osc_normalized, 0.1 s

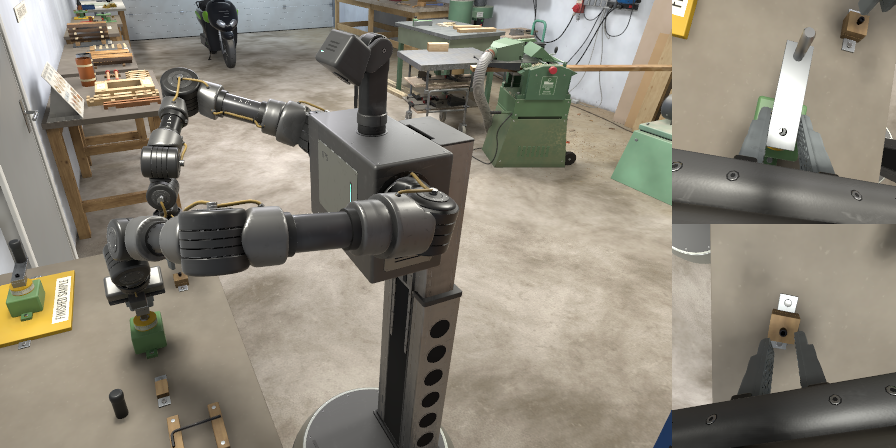R 488 -259 71, 0 0 -100, 91 42 0, 24. L 587 -66 106, 1 -51 -86, -100 0 -1, 28. Base. Camera 524 908 807, -34 -80 -50, -92 40 0

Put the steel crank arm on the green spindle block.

[0.001, -0.001, -0.004, 0.000, 0.000, 0.000, 0.57, 0.000, 0.000, 0.000, 0.000, 0.000, 0.000, 1.00, 0.000, 0.000, 0.000]
